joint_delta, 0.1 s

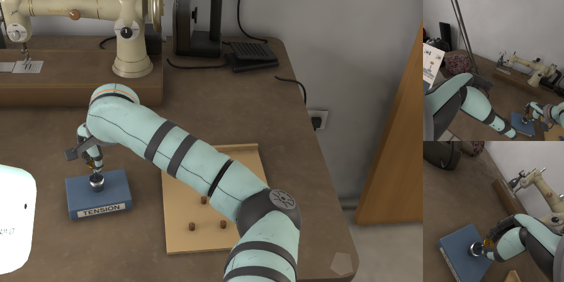R joints 82 43 -48 86 81 -85 55, 664 -89 861, 0 0 -100, 91 41 0, 17, tips 13 23 104, 20 52 105, 5 53 105. L joints 105 67 -45 140 104 -121 -165, 478 82 1089, 48 -67 -57, -77 -64 10, 81, tips 13 10 103, 18 -89 104, 3 -89 105. Torso joints 131. Base. Camera -40 -180 1511, 75 -14 -65, -15 -99 4

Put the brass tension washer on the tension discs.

R496497499500494504500485t502505499i500498500m500498499 B500500500
